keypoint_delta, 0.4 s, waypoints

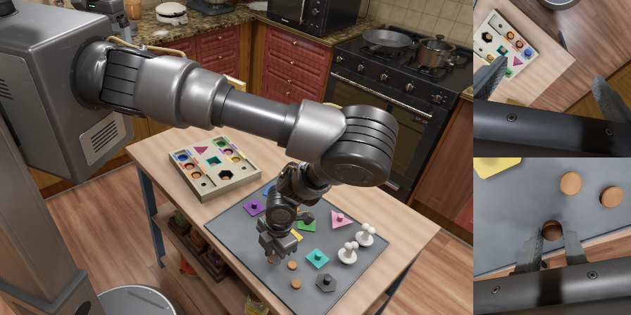R 117 781 528, 0 100 0, 54 0 -84, 26. L -325 341 858, 0 100 0, -92 0 38, 110. Base. Camera 832, 2 64 77, 100 -2 0

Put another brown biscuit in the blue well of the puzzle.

R409476635503501496498501504 L500500501 B500500500
